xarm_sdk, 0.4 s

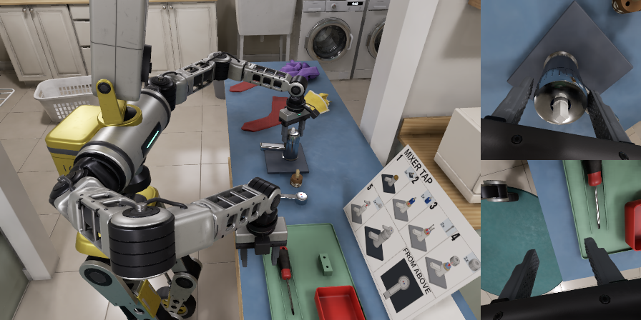R 406 -157 181, 1 0 -100, 97 25 1, 58. L 448 479 115, 0 0 -100, -74 -67 0, 68. Base. Camera 456 -670 882, -14 77 -62, 98 18 0
right.set_servo_cartesian([406.4, -156.9, 181.2, 179.6, 0.1, 104.4])
right.set_gripper_position(450)
left.set_servo_cartesian([448.0, 478.8, 114.7, -179.8, -0.1, -47.6])
left.set_gripper_position(522)
base.move(0.0, 0.0, 0.0)

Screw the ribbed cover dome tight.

right.set_servo_cartesian([406.4, -156.8, 181.2, 179.6, 0.1, 104.3])
left.set_servo_cartesian([448.2, 478.9, 114.9, -180.2, -0.2, 7.7])
